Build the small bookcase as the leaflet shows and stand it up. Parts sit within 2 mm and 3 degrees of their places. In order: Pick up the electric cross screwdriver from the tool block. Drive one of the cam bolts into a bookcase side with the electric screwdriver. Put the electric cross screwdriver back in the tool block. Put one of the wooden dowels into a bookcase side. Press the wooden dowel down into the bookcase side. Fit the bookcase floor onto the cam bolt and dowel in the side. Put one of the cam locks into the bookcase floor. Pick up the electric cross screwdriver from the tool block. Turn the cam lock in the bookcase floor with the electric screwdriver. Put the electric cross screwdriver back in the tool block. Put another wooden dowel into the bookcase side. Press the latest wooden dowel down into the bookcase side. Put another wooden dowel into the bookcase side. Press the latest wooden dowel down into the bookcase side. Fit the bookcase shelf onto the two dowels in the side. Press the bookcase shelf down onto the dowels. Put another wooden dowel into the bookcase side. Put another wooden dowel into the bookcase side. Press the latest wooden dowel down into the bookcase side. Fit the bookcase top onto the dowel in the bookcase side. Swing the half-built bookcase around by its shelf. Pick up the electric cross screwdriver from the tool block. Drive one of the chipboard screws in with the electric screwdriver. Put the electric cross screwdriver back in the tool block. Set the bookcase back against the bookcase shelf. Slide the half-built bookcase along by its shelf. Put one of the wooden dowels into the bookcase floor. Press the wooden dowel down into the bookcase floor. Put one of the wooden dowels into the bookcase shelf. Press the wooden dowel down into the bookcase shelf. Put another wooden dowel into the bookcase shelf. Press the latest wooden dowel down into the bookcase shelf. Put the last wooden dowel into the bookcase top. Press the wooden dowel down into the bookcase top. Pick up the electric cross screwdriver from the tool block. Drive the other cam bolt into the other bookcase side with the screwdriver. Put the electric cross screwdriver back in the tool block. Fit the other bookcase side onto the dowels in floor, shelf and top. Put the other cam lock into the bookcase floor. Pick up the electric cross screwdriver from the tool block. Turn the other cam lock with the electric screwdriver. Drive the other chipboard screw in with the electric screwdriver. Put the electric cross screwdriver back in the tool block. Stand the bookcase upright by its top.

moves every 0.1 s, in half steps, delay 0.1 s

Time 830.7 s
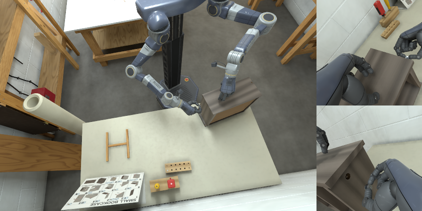C566 R556757359584542534539498408003t517534606i519558608m507545563r490543556l478541551e446731419 L584732367500600500520500598044t515483624i524424625m507423625r490460566l478461560e644678451

R513470504511506478500
R517480508508504487500
R522490511503502494500
R515496510
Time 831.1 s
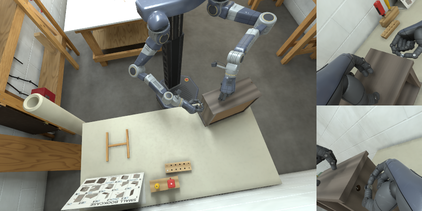C566 R559751360591526533535500406003t517534606i519558608m507545563r490543556l478541551e449735422 L584732367500600500520500598044t515483624i524424625m507423625r490460566l478461560e644678451

R507500505
hold
hold
R501496504500504500500
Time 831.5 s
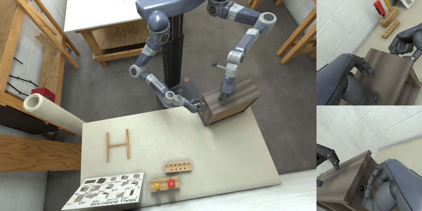C566 R561751360591526533535500406003t517534606i519558608m507545563r490543556l478541551e450735422 L584732367500600500520500598044t515483624i524424625m507423625r490460566l478461560e644678451

R503494508500506502500
R505494507
R505498507
R507498505
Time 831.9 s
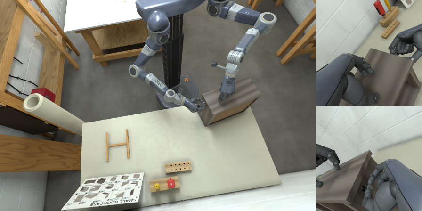C566 R562751361591527531532500405003t517534606i519558608m507545563r490543556l478541551e448734422 L584732367500600500520500598044t515483624i524424625m507423625r490460566l478461560e644678451

R505498505
R503498504
hold
hold
